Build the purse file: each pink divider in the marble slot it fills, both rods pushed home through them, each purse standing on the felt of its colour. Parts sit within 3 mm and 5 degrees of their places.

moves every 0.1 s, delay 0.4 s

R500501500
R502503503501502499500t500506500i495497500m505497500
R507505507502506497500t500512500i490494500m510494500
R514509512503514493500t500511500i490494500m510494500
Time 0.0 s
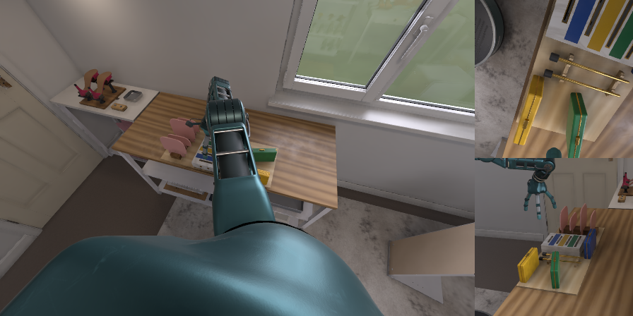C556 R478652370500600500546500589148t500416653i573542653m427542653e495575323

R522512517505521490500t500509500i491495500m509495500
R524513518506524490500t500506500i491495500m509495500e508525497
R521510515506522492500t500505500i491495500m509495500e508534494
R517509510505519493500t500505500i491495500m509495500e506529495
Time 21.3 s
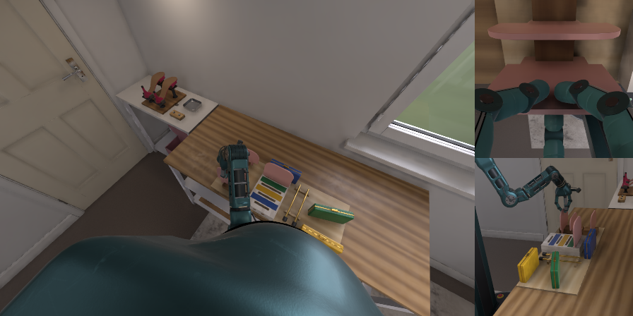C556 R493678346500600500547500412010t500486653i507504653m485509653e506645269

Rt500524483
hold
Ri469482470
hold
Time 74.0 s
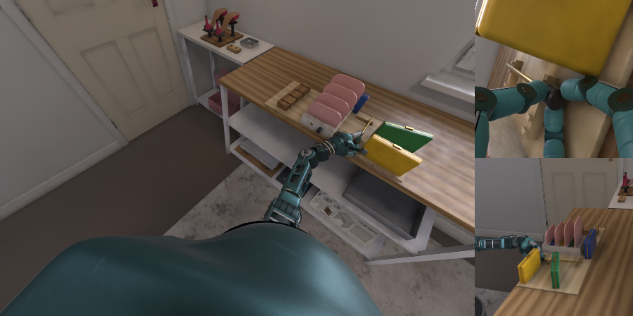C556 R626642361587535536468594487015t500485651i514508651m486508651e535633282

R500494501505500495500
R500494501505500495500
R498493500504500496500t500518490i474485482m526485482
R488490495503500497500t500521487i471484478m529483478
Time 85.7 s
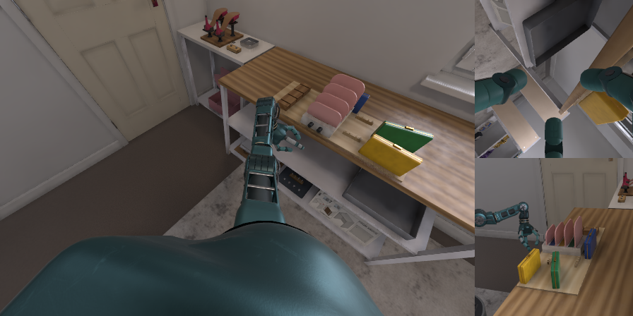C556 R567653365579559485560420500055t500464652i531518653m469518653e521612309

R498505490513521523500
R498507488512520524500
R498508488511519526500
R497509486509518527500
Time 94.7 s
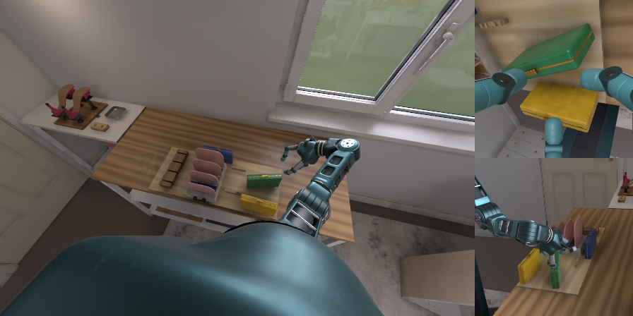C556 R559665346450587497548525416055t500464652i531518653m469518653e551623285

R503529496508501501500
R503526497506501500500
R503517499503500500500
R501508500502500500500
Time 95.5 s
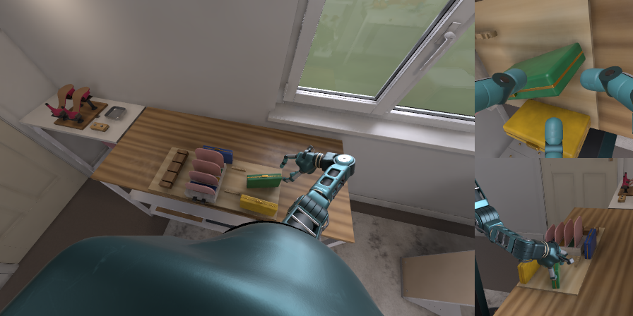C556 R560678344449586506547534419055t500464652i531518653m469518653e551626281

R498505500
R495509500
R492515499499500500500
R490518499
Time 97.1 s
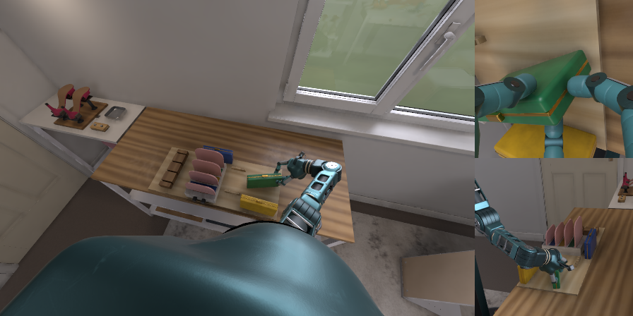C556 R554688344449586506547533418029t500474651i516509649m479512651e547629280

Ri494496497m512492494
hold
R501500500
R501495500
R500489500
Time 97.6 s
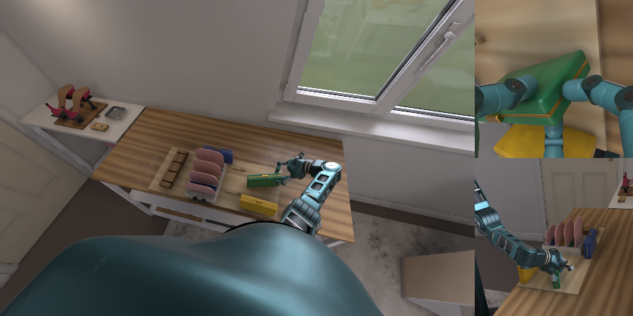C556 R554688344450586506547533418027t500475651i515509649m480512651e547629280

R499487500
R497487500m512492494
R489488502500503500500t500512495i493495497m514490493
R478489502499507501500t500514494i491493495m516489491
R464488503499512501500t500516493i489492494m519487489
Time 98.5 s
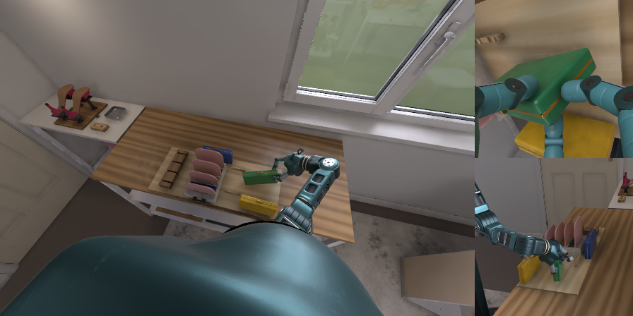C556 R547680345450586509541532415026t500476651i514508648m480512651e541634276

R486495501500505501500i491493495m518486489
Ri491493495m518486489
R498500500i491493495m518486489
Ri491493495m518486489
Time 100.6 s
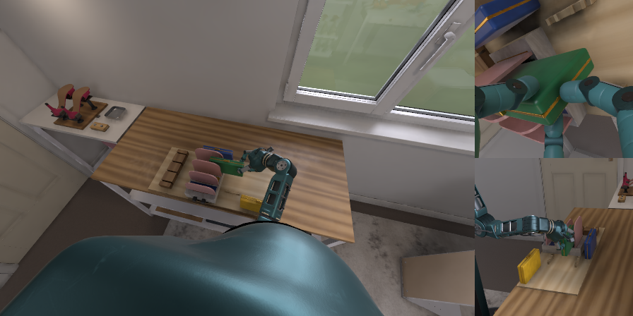C556 R505675352443580519518535408025t500476651i513508648m480511651e518646264

R487503503i493493496m516483489
R491504502i493493496m516483489
R494505502t500512494i495495497m514489492
R496504501t500504498i498498499m504495498
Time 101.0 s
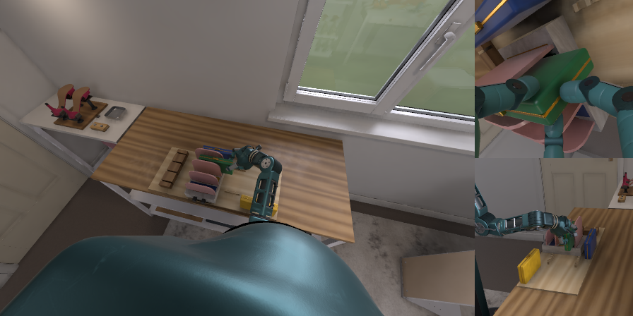C556 R495675355443580519518535408025t500476651i513508648m480511651e514646264

Rt500499500i501500500m499500500
Rt500499500i501501500
Rt500499500i502501501m499501500
Rt500499500i503502501m499501500
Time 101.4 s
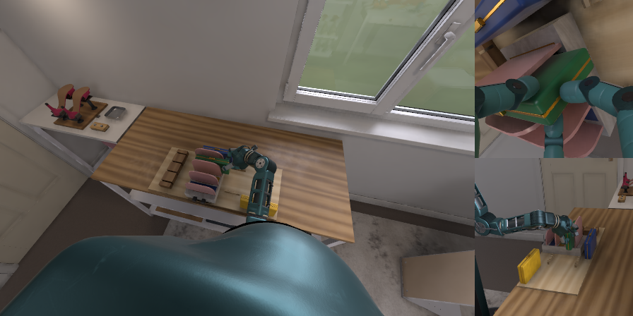C556 R491677356443580519518535408026t500475651i513508648m480512651e513646264

Rt500498499i503502500m498501499
Rt500498500
hold
Ri504503501m498501500
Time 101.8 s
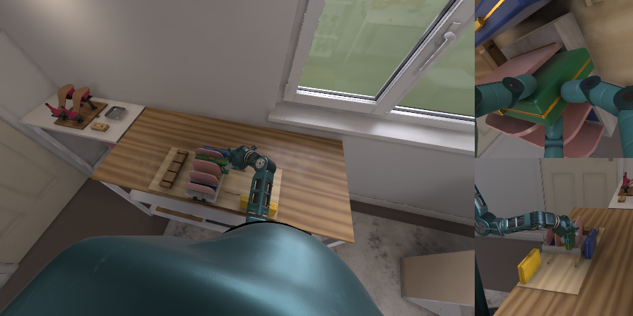C556 R491677356442579519518535408031t500473651i515509648m477513652e513646264

R501501499t500499501i507504503m498501501
R507501498t500498501i508505503m498501501
R514501497t500500501i504503503m500500501
R515501497t500501500i500500501m502499500
R513502497t500507498i492495498m508495497
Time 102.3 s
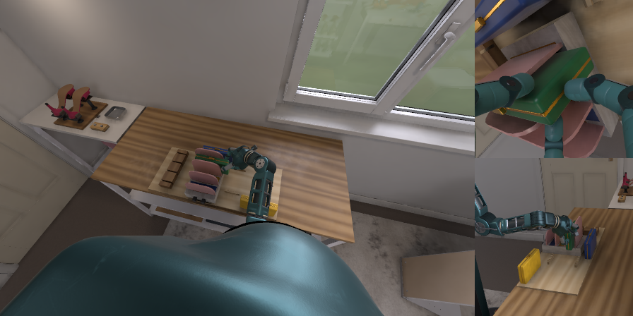C556 R491677356442579519518535408035t500471651i518510648m476514651e513646264

R509503497499499500500t500504501i498499501m502499501
R504504496t500508501i495497501m505497501
R501504497498500501500t500507501i496498502m505497502
R501504496498500501500t500507497i491495496m509495496
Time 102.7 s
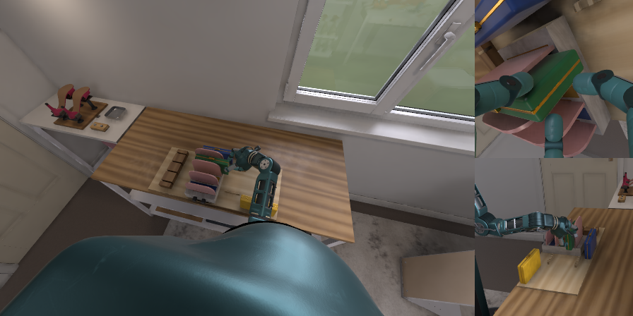C556 R496677354442579519518535408041t500470652i524514652m475515652e515647264

R502504497498500501500t500502500i499499500m501500500
R502504496498500501500t500502501i498499501m502499501
R502504496498500501500t500505499i494497498m506497498
R501504496498500501500t500501501i500500501m500500501
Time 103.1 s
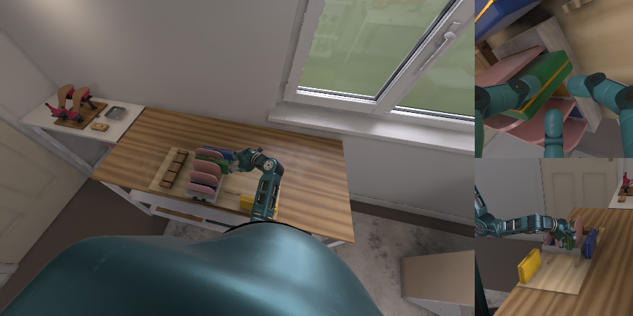C556 R498678353442579518518534408027t500479653i519511652m480511652e515647264

R501503498t500502499i498499499m502499499
Rt500506497i492496496m507496496
Rt500499500i501501501m500500501
Rt500499501i502501502
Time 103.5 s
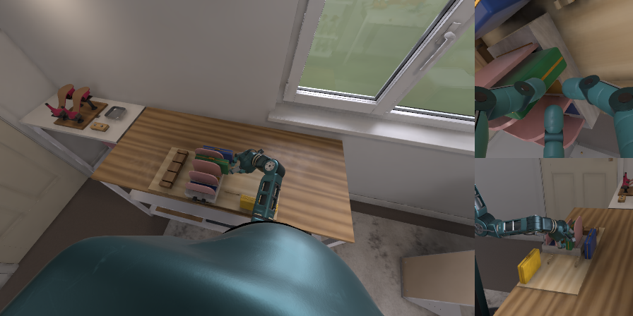C556 R499679351440579515518531407013t500485651i512507651m487508651e516647263

Ri503501502m497502502
Rt500506498i492495496m507496496
Rt500501500i499499500m501499500
Rt500505498i493496497m507496497
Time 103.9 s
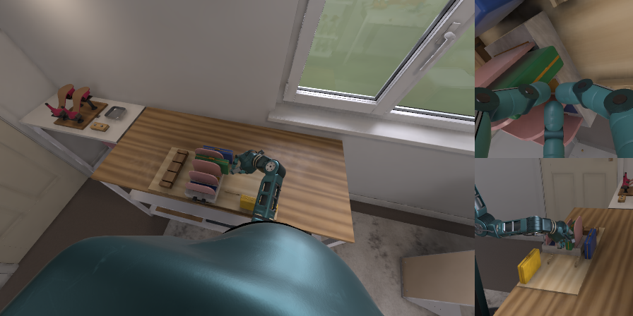C556 R499679351440579515517531406010t500486651i511506650m489506650e516647263

Rt500497502i504502503m497502503
Rt500501500i499499500m501499500
Rt500497502i505503503m496502503
Ri503502501
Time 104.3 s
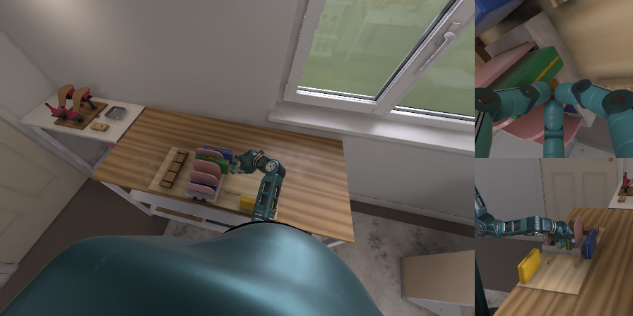C556 R499679351440579515517531406005t500488651i508505650m491505650e516647263

hold
Rm499501500
R499502501
R497502503
R494502506
R492502506
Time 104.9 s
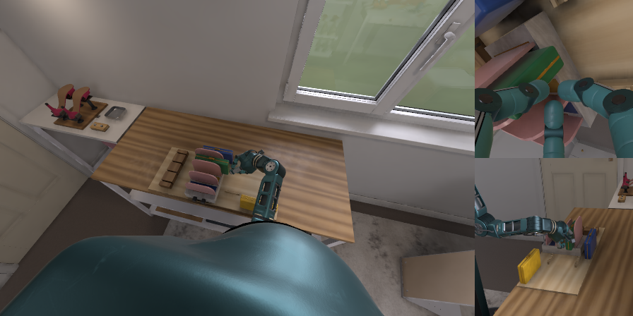C556 R499679351440579515517531406011t500486653i512507652m488507653e516647263

R490502504
R487501503
R486501503
R489501503
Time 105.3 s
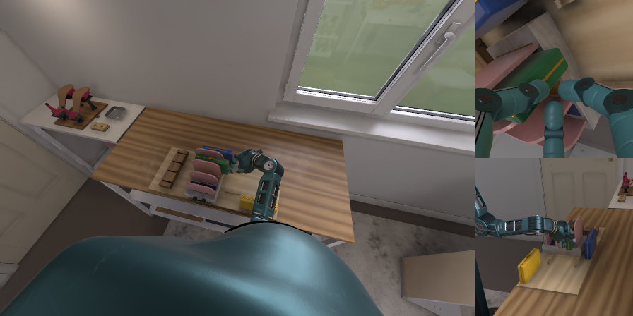C556 R497680353440579515517531406011t500486653i512507652m488507652e515646265

R493501502
Rt500499500
hold
hold
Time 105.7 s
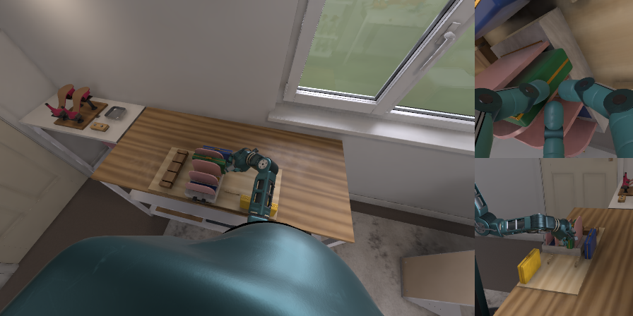C556 R492680354440579515517531406011t500486652i512507652m488507652e514646265

hold
R506500498
R514498496t500497500i503502500m497502500
R525497490t500492500i508505500m492504500
R533498483t500487500i512507500m488507500
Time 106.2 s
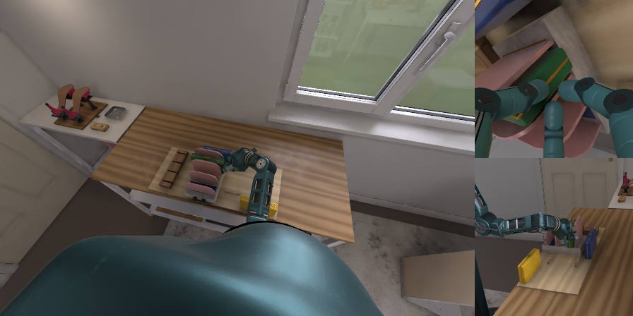C556 R491680354440579515517531406012t500485652i512507652m488507652e514646265

R539500474500501501500t500484500i515509500m485508500
R541501467t500486500i513507500m487507500
R542502465500501501500
R543501467
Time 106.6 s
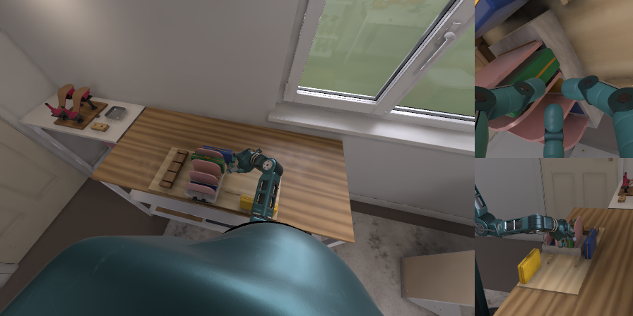C556 R500678350440579515517531406027t500478652i519511652m481511652e516647263

R545501469500500501500
R546501469500500501500
R545501469
R544501467
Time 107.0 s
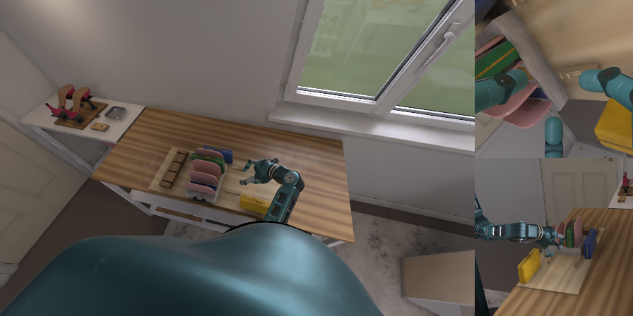C556 R515678338439578516515532406054t500464652i530518652m469518652e518648257

R541502465499500500500
R537503463
R531504466
R524504470
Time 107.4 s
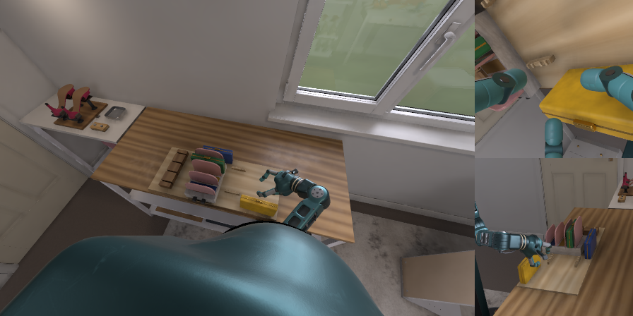C556 R536678322438577517514533407056t500464652i531518652m469518652e524648253

R515504479
R509503487
hold
hold
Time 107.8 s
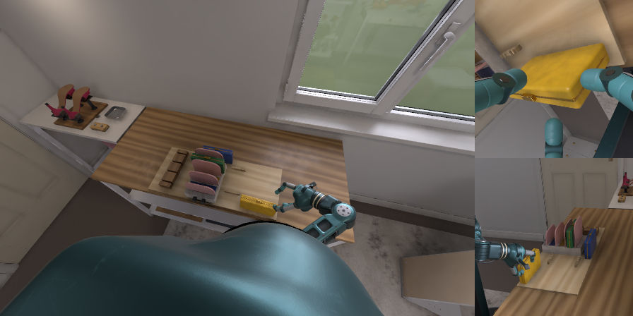C556 R549679308438577517514532406056t500464652i531518652m469518652e529647251

R500501500
hold
hold
hold
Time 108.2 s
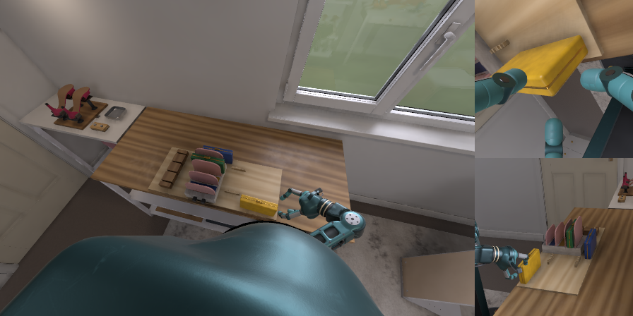C556 R552679304438577517514532406056t500464652i531518652m469518652e530647250

R498505501
R495509502500501500500
R491514502500502500500
R489517502500502500500
R488517503
R489515504501501500500t500503500i498499500m502499500
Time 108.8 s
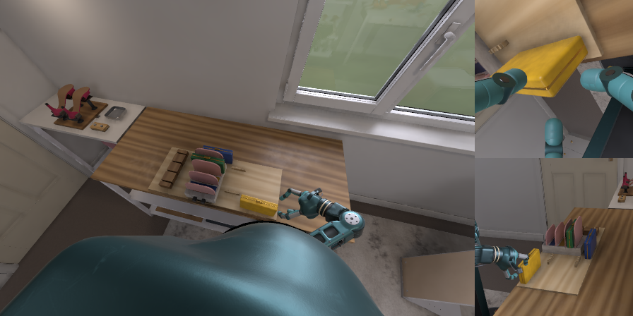C556 R551680305438577517514532406056t500464652i531518652m469518652e530647250

R492511503t500508500i493496500m507496500
R495508502t500512500i490494500m510494500
R497505500t500512500i490494500m510494500
Rt500505500i496498500m504497500
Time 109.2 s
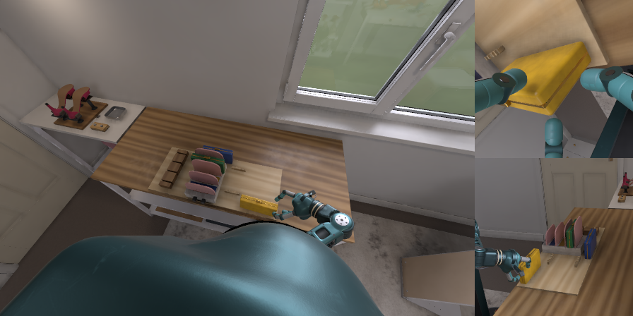C556 R546687306439577518512532406055t500464652i531518652m469518652e525648248

R500501500t500504498i495497498m506496497
Rt500510494i488493493m516491492
Rt500517491i480489488m523487487
hold
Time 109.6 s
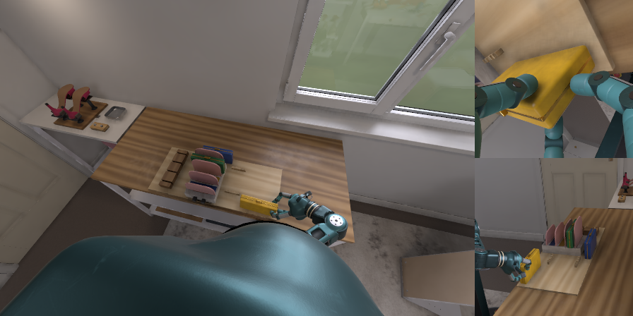C556 R545689306439577519511532406034t500475653i521512652m476514653e524648248

Rt500513494i490494495m517490491
Rt500510496i496498499m513492494
hold
hold
Rm513492493
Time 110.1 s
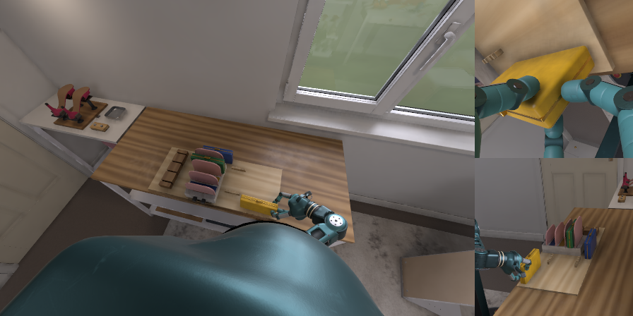C556 R545689306439577519512532406026t500477651i514508648m479512651e524649248

hold
R500500500
Ri497498499m513491493
Rm513491493
Rm512491493
Rm512491493
R500500500m512490493
R500495500i498498499m512490493
R500489499i498497499m512490493
R500487500i498497499m512490493
R499488501t500512494i497497498m513489492
R495490508500499501500t500514494i495495498m515488491
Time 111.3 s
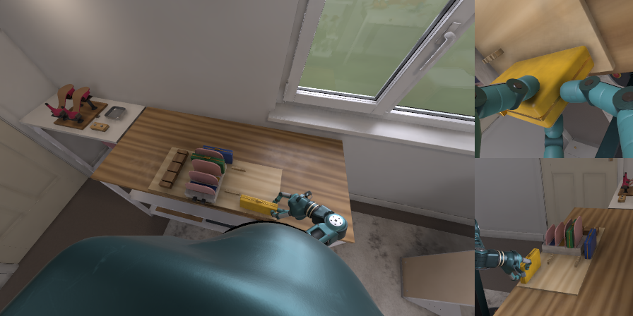C556 R545688306439577519512532406026t500476651i514508648m479512651e524649248

R490491515t500515493i492494496m518486489
R483489526500499501500t500516492i491493495m519485488
R477487534500498501500i492493495m518485488
R474487539i492493495m518485488
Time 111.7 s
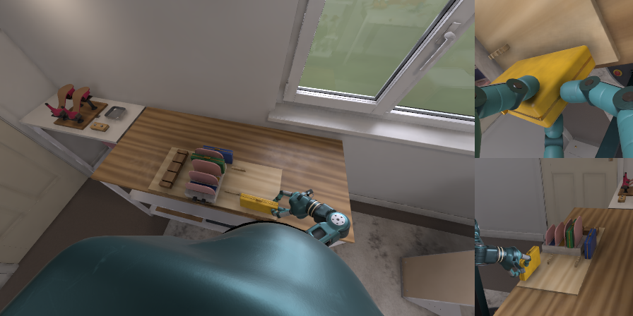C556 R544683307439577519512532406026t500476651i514508648m479512651e524649248

R474489539501498501500i492493496m518485489
R477491534i492493496m518485489
R481493527501499501500i492493496m518485489
R487496518i492493495m518485488
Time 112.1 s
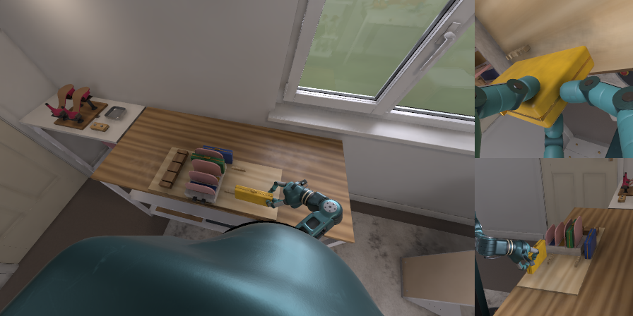C556 R536678318438577516514531406025t500477651i513508648m480512651e523648252

R492498511500500500500i492493495m517485488
R496499505500500500500i492493495m517484488
Ri492493495m517484488
Ri492493496m517484489
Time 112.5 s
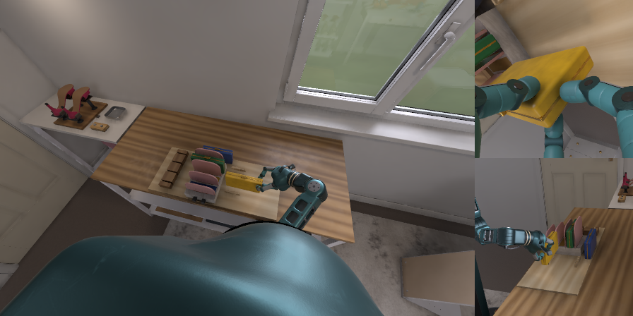C556 R527674332438577515516532407025t500477651i513508648m480512651e523647257

Ri492493496m517484489
R500501500i492493495m517484488
R494503501501500500500i493493495m517484488
R486505503501500499500i493493495m517484488
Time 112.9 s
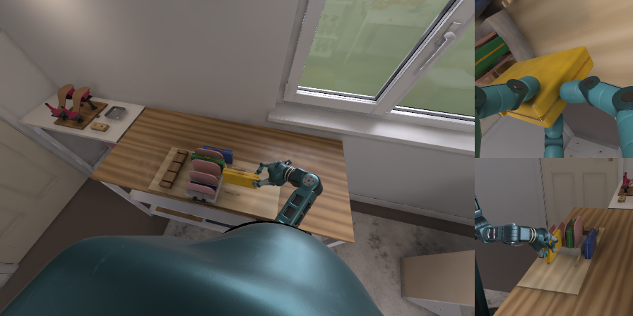C556 R526674334438577515516532407025t500477651i513508648m480512651e523647258

R476504505i493493495m517484488
R468502508500500500500i493493496m517484489
R463502509i493493496m517484488
R462501509t500516492i493493496m517484488
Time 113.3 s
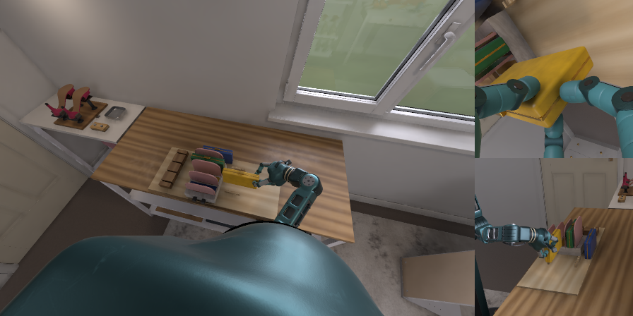C556 R524674334438577516516532407025t500477651i513508648m480512651e521647257

R462501509i493493496m517483488
R464501509i493493496m517483488
R467501508i493493496m517483488
R472501506i494493496m517483488
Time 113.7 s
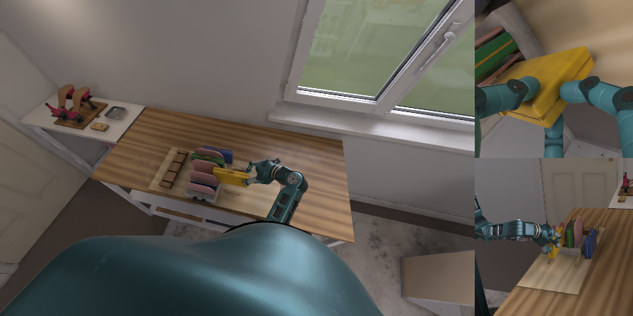C556 R510675337439578515517532407025t500477651i513508648m480512651e516649255

R479502505i494493496m517483488
R485502503i494493496m517483488
R490504502t499517492i494493496m517483488
R493506502500500500500t500513494i495495497m514488492
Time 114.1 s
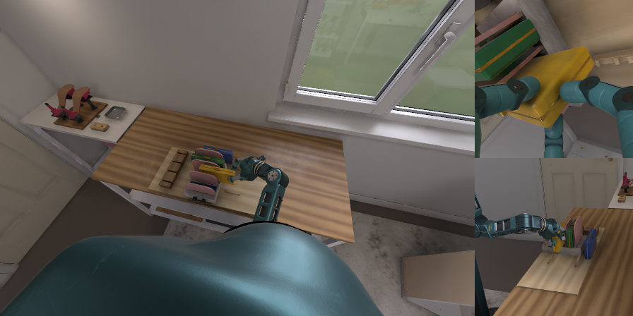C556 R496676341439578515517532407025t500477651i513508648m480512651e513649254

R496505501t500504498i498498499m505495498
Rt500499500i501500500m499500500
Rt500499500
R500501500t500499500i503502501m499501500
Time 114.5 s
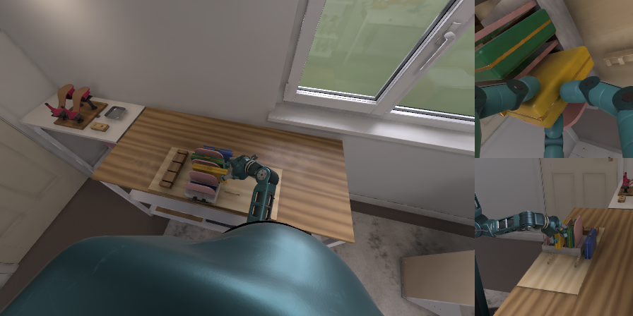C556 R490677342439578515517532407025t500477651i513508648m480512651e511649254

Rt500499500m499501500
Rt500497499i504502500m498501499
Rm498501499
Ri502501500
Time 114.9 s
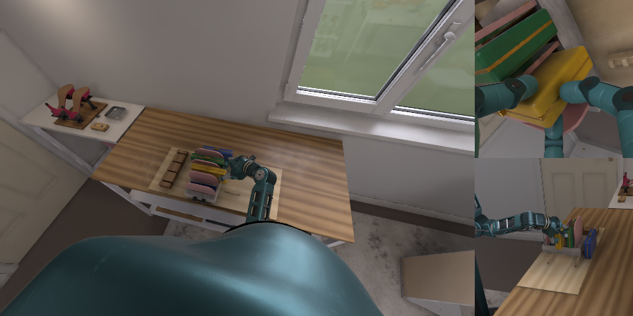C556 R489677343439578515517532407030t500474651i515509648m477513652e511649254

Rt500499501i504503502
R501501500t500498501i507504503m498501501
R507501498t500498501i507504503
R514501497t500500501i504502502m500500501
R516501496i500500501m501499500
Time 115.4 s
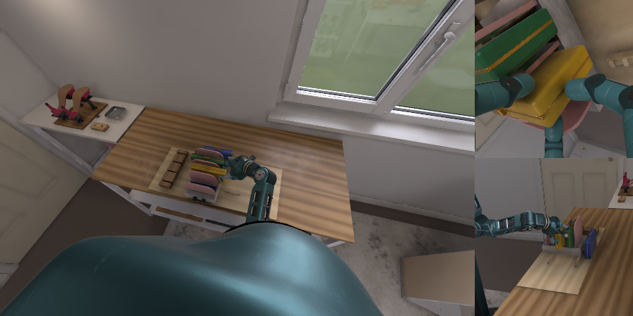C556 R489677343439578515517532407035t500471651i518510648m475514651e511649254

R513501497t500506499i492495498m508495498
R508502497t500503500i498499501m503499501
R504504497500500501500t500507500i495497501m506497501
R501504496t500508501i496498501m505497501
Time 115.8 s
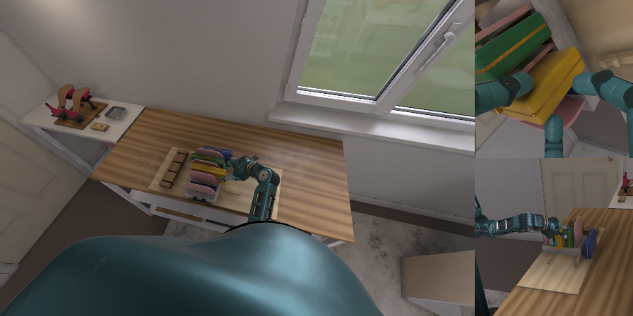C556 R493677342439578515517532407042t500470652i524514652m474515652e512649254

R501504496t500506498i491495497m508495497
R501503496t500500501i499499500m501499500
R501504496500500501500t500503501i498499501m503498501
R502504496t500506498i494497497m506496497
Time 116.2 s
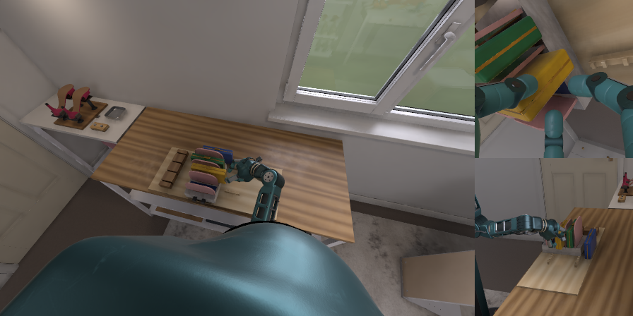C556 R495678340438577515517532407028t500478652i519511652m480511652e512649253

R502504496t500501500i500500501m500500501
Rt500503499i498499499m503498499
Rt500508497i492495496m509495496
Rt500503501i499499501m502499501
